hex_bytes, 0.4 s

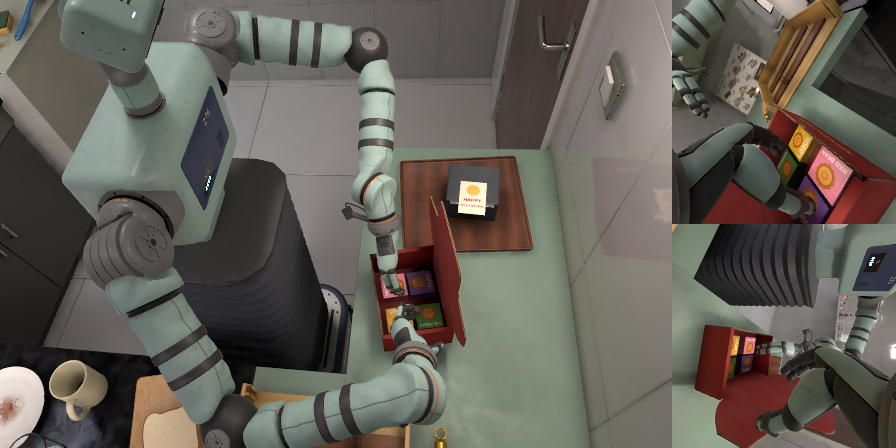R 55 859 317, 56 74 38, -57 1 82, 58, tips 13 6 105, 17 77 106, 4 77 105. L 11 982 491, 27 96 -4, 2 3 100, 66, tips 13 0 104, 17 -78 105, 3 -78 105. Base. Camera 1873, -10 84 54, 99 12 0

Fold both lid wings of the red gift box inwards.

7227ED8B975D8117662D480080080080080080080080080065398756D9265F9A602D7800800800800800800800800800800800800
